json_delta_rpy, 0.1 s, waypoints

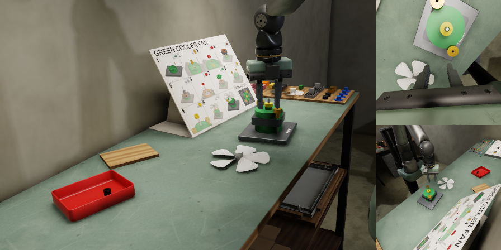R 433 -74 119, 0 0 -100, -80 -60 0, 36. Base. Camera 79 846 404, 53 -78 -33, -84 -54 -7

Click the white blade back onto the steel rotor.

{"arm": {"position": {"x": 16.0, "y": 75.7, "z": -37.1}, "rotation": {"roll": 0.3, "pitch": -0.1, "yaw": 26.9}}, "base": {"forward": 0.0, "left": 0.3, "turn_left": 0.0}}
